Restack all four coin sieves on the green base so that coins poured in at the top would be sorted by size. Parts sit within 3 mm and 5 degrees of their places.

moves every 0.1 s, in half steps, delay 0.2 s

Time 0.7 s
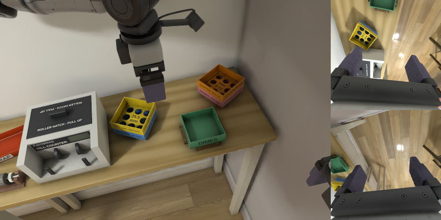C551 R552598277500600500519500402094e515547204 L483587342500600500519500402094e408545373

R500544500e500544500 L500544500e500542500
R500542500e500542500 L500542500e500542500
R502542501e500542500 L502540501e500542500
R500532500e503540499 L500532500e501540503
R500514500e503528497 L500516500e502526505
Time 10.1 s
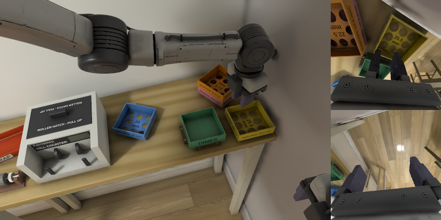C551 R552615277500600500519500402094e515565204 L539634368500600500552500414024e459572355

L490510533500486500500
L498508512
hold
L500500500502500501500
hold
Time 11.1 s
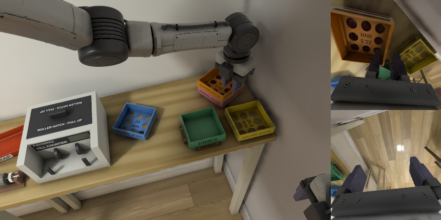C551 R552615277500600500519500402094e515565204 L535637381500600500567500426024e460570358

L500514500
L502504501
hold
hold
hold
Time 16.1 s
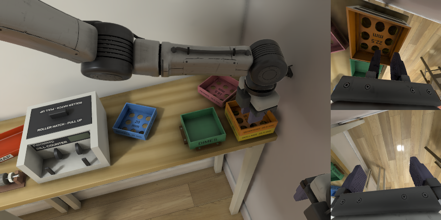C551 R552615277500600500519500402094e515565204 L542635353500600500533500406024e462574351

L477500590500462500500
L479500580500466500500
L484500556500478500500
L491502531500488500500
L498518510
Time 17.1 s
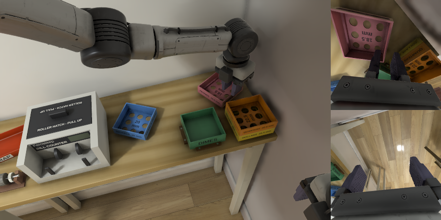C551 R552615277500600500519500402094e515565204 L535641381500600499567500426024e461570356

hold
hold
L500520500
L502540501502500501476
L503542499
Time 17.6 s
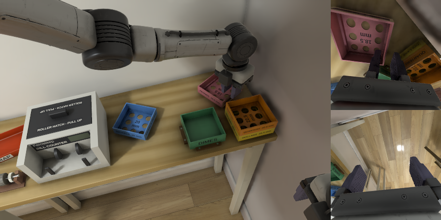C551 R552615277500600500519500402094e515565204 L535643381500600500567500426024e462571356

L500528500
L499514502
L500506500
hold
hold
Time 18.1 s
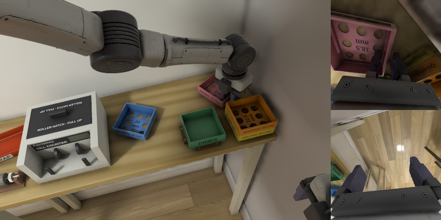C551 R552615277500600500519500402094e515565204 L535651381500600500567500426024e467570352

hold
hold
hold
hold
L500488500
L500472500
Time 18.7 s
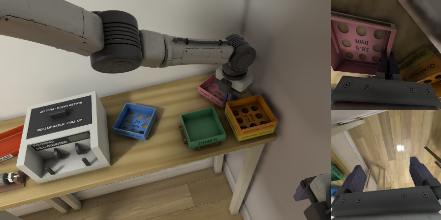C551 R552615277500600500519500402094e515565204 L535651381500600500567500426002e467570352

L498446499
L496426492498502499500
L484422475500510500500e440502535
L469434450500520500500
L452462427500528500500
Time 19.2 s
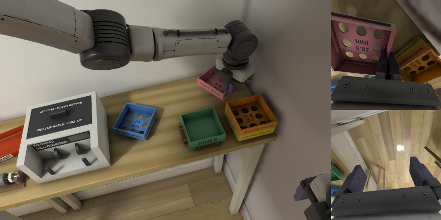C551 R552615277500600500519500402094e515565204 L535638380500600500566500425002e460571356

L445486412497532501500
L441500406497534501500
L441502406499536502500
L442502408499536502500
L445506412499534502500
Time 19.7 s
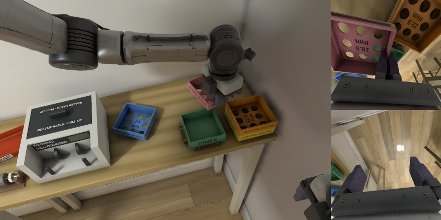C551 R552615277500600500519500402094e515565204 L523631362500600500548500412002e442574360

L457520431500526500500
L471536453498518499500
L486536475498510499500
L495528492
L500514500
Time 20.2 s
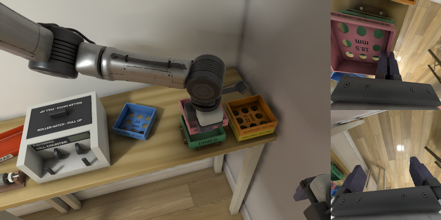C551 R552615277500600500519500402094e515565204 L511635343500600500524500403002e432577359

hold
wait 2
L500502500
L500508500
L500512500
L501512498
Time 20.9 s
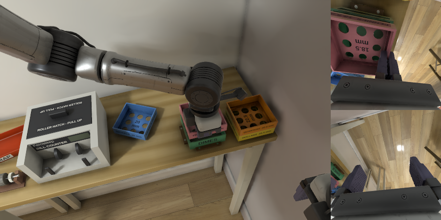C551 R552615277500600500519500402094e515565204 L510639342500600500522500402002e431578357

L500510500
L500510500
L500512500
L501512498502500501522
L500510500
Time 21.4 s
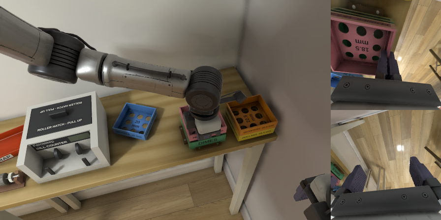C551 R552615277500600500519500402094e515565204 L510642342500600500522500402002e432579356

L500504500
hold
hold
hold
hold
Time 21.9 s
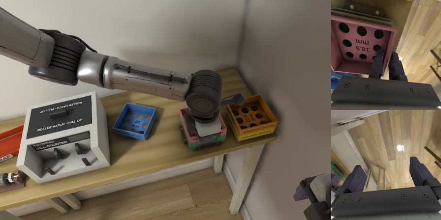C551 R552615277500600500519500402094e515565204 L510644342500600501522501402017e432579356

hold
L500488500
L500470500
L497444501500498500500
L494426504498494499500
L479434509500484500500
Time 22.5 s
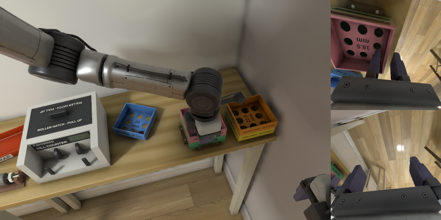C551 R552615277500600500519500402094e515565204 L510641342500600501522501402024e432579357

L465456515500474500500
L451480518499466502500
L447494521499462502500
L447500521500460500500
L447502521500460500500
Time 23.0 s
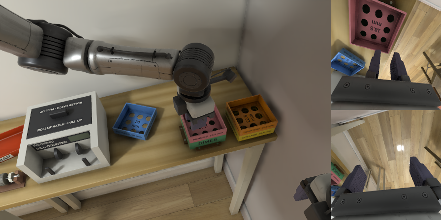C551 R552615277500600500519500402094e515565204 L504628344500600500538501408024e424576361

L445500522500460500500
L445500522500458500500
L446500520500458500500
L446504520500460500500
L447518521500460500500
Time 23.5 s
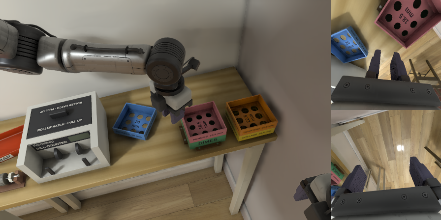C551 R552615277500600500519500402094e515565204 L490628350500600500569500428024e409574361

L447536523500460500500
L448556519500462500500
L453566517500466500500
L465556513502476501500
L482534508502486501500
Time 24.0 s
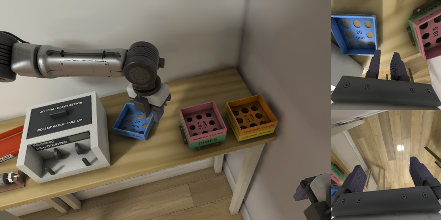C551 R552615277500600500519500402094e515565204 L476634356500600500590500457024e395574355

L494514504
L497504501500498500500
hold
hold
L501522498
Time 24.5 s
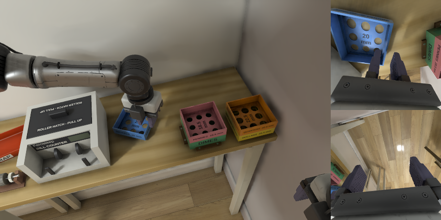C551 R552615277500600500519500402094e515565204 L471643358500600500595501468024e392576351

L501540498501500498476
L499542497
L500530500
L499516502
hold
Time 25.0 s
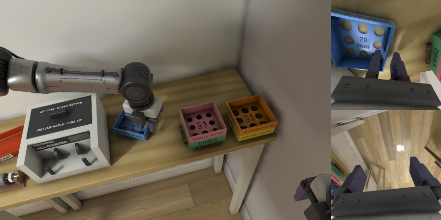C551 R552615277500600500519500402094e515565204 L471649357500600500595500469024e393577349

hold
hold
hold
L502488501
L503472499
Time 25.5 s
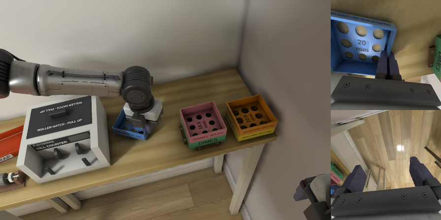C551 R552615277500600500519500402094e515565204 L471651357500600500595500469002e394578348

L507446498500504500500
L513424494499510502500
L527420491499520502500e511478538
L540432485500530500500e530484541
L550456480500536500500
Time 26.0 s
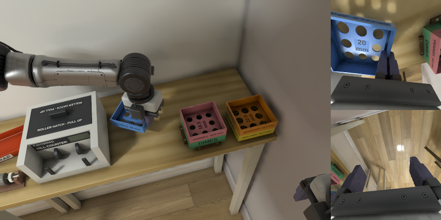C551 R552615277500600500519500402094e515565204 L472641357500600500594500466002e393575351

L553480477498540499500
L554496480500540500500
L552500481500540500500
L553500479500538500500
L553500479500538500500
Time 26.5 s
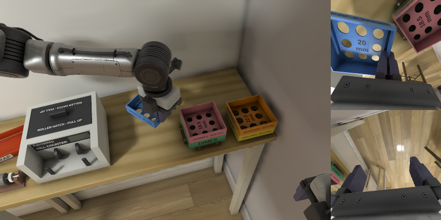C551 R552615277500600500519500402094e515565204 L486631351500600500576500435002e403574359

L553500479500540500500
L553500479500540500500
L553500479500538500500
L552500481498538499500
L549498482498536499500
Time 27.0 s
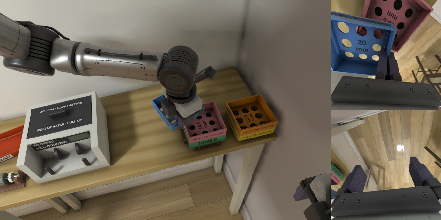C551 R552615277500600500519500402094e515565204 L498631346500600500552500414002e418575361

L545500482500534500500
L531506486500524500500
L518510492500514500500
L505508498
hold
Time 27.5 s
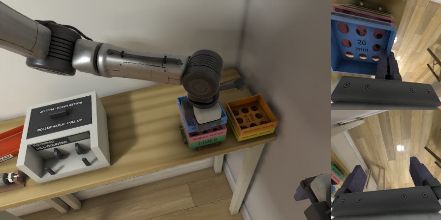C551 R552615277500600500519500402094e515565204 L510632342500600500523500403002e430576360

hold
hold
L500504500
L500510500
L500512500
L499512502
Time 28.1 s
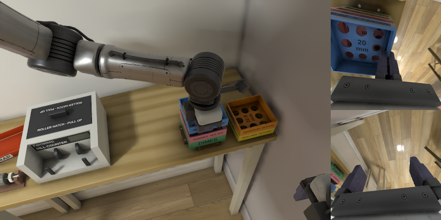C551 R552615277500600500519500402094e515565204 L510633341500600500522500402002e431576360

L500512500
L500512500
L500512500503500499500
L500510500503500499522
L500506500500500500500
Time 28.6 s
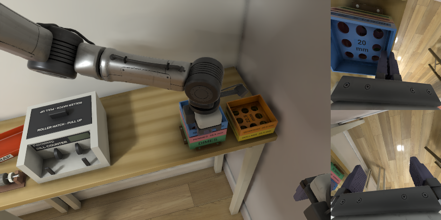C551 R552615277500600500519500402094e515565204 L510636342500600500522500402002e431577359

hold
hold
hold
hold
hold
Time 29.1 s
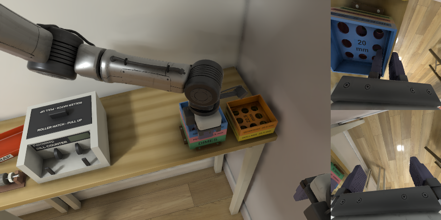C551 R552615277500600500519500402094e515565204 L510637342500600500522500402022e431577358

hold
L500490500
L500478500
L500456500
L502442501
L516448502
L535466504
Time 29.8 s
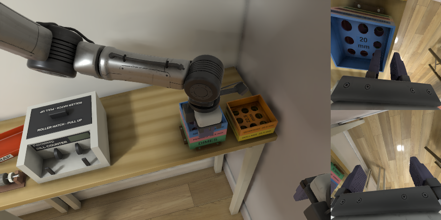C551 R552615277500600500519500402094e515565204 L510633341500600500522500402024e431576360

L562484506
L582496509
L595510509
L596524510
L591542508
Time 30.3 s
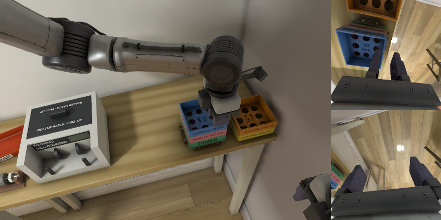C551 R552615277500600500519500402094e515565204 L522625343500600500522500402024e442575359

L580552508
L554544505
L528526504
L509512503
hold
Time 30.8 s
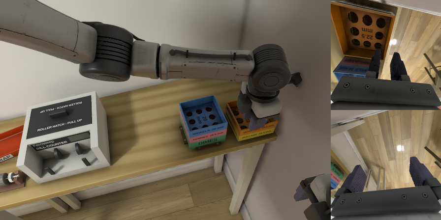C551 R552615277500600500519500402094e515565204 L543634345500600500522500402024e463574349

hold
hold
L500522500
L501540498500500500476
L501542496
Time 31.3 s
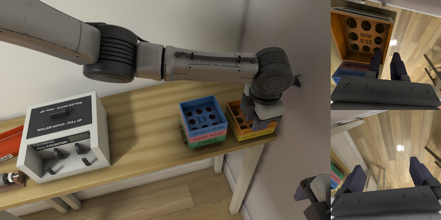C551 R552615277500600500519500402094e515565204 L545636345500600500522500402024e464574348

L500530500
hold
L500504500
hold
hold
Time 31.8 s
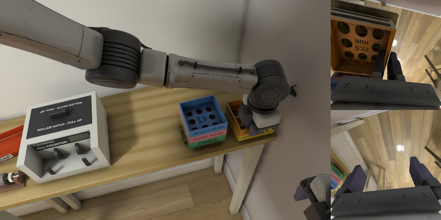C551 R552615277500600500519500402094e515565204 L545644345500600500522500402007e466575345

hold
L500488500
L500470500
L497440501
L491418501
L465414498
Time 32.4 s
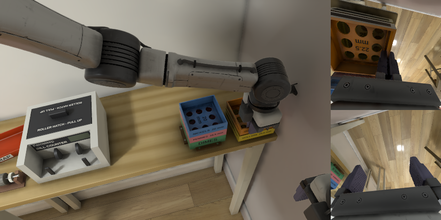C551 R552615277500600500519500402094e515565204 L545641345500600500522500402002e465575346

L434426493
L405456491
L392482488
L388500486
L397506490
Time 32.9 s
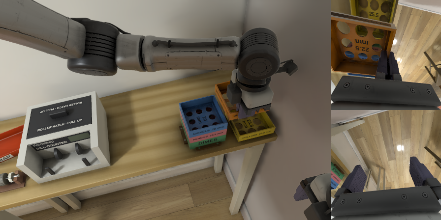C551 R552615277500600500519500402094e515565204 L533622344501600501522500402002e452575356

L426514494
L459520495
L484516496
hold
hold
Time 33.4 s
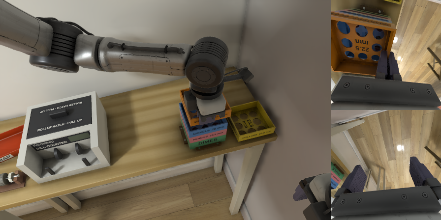C551 R552615277500600500519500402094e515565204 L512624342500600500522500402002e432575361

hold
L500500500
L500504500
L499510502
L500512500
L498512499
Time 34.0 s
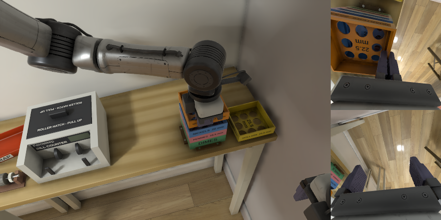C551 R552615277500600500519500402094e515565204 L510626342500600500522500402002e431576361

L497512501
L499512502
L500512500
L502510501500500500522
L500506500
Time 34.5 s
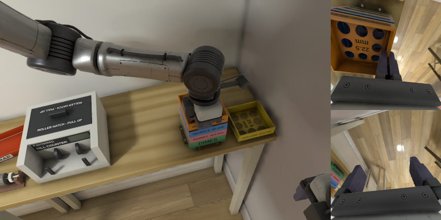C551 R552615277500600500519500402094e515565204 L510629342500600500522500402002e431576360

hold
hold
hold
hold
hold
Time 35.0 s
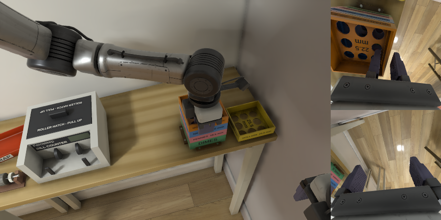C551 R552615277500600500519500402094e515565204 L510630342500600500522500402024e431576360

hold
L500492500
L500480500
L502456501
L508438501
L525438503
L545450504
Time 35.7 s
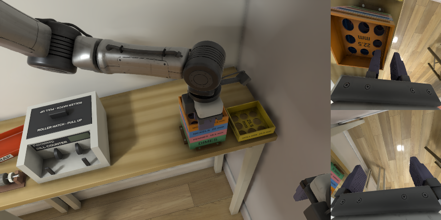C551 R552615277500600500519500402094e515565204 L510624342500600500522500402024e431576361

L568472506
L586494509
L593520509
L595536509
L585554508
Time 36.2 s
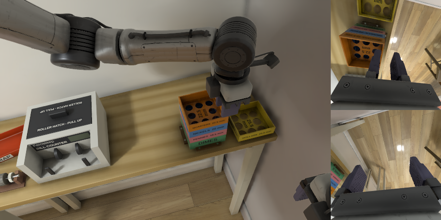C551 R552615277500600500519500402094e515565204 L524616343500600500522500402024e444574360

L573564506
L547570505
L525570503
L506568502
L500562500
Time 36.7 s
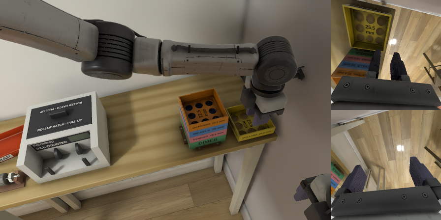C551 R552615277500600500519500402094e515565204 L544631345500600500522500402024e463574350

L500544500
L500526500
hold
hold
L500500500
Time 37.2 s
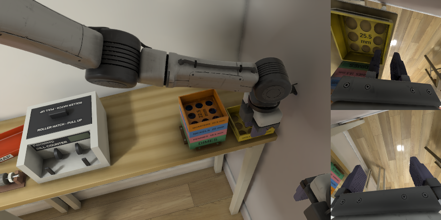C551 R552615277500600500519500402094e515565204 L545643345500600500522500402024e466575345

hold
L500504500
L500520500
L500538500500500500476
L500540500
L500530500
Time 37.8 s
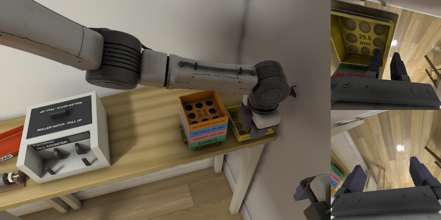C551 R552615277500600500519500402094e515565204 L545646345500600500522500402024e466575345

hold
L497506501
hold
hold
L500488500
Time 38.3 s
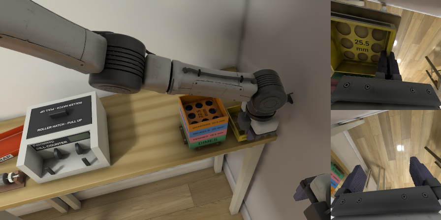C551 R552615277500600500519500402094e515565204 L545651345500600500522500402002e468575342

L500472500
L500442500
L500418500
L502404501e484486539
L499404502
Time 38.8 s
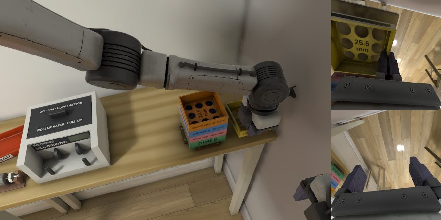C551 R552615277500600500519500402094e515565204 L544642345500600500522500402002e466575344

L497408501
L490416498
L463440495
L434468495
L405492491
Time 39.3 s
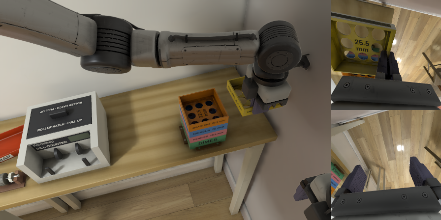C551 R552615277500600500519500402094e515565204 L544621345500600500522500402002e462572353

L393500488
L391502489
L401502491
L430508493
L461512496499500502500
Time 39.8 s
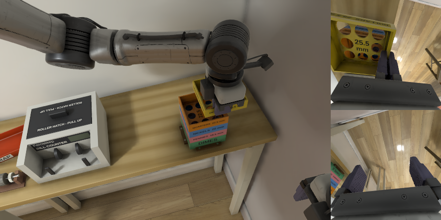C551 R552615277500600500519500402094e515565204 L518617342500600500522500402002e441574361

L484508498
hold
L500500500
hold
hold
hold
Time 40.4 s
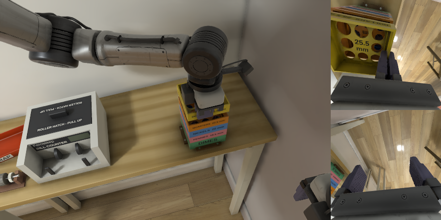C551 R552615277500600500519500402094e515565204 L510618342500600500522500402002e432574363

L500504500
L500508500
L500512500
L500512500
L500512500
L500512500
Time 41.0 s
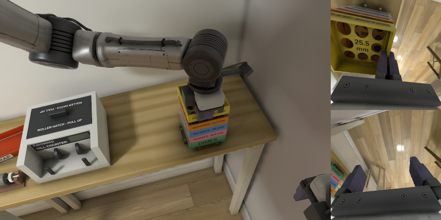C551 R552615277500600500519500402094e515565204 L510620342500600500522500402002e432574363

L500512500
L500512500500500500522
L500508500
hold
hold
